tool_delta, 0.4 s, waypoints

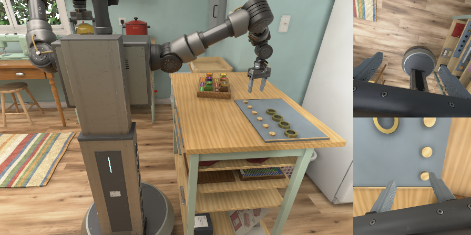R 434 452 1120, 0 100 0, -95 0 -31, 64. L -548 209 1401, 0 100 0, 100 0 6, 110. Base. Camera 1390, 0 49 87, 100 -1 0

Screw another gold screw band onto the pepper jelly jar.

R616472541500500439500 L500500500 B500500500
